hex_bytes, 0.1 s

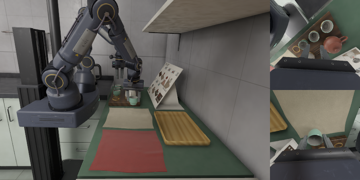R 2 299 855, 2 96 27, -100 0 9, 52. L -109 228 1143, 0 100 -1, 66 1 75, 36. Base. Camera 386, 1 27 96, 100 -4 0

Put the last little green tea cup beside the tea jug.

6FD8CF83D7BE8096FD9B3802804802800800800AC5800800800
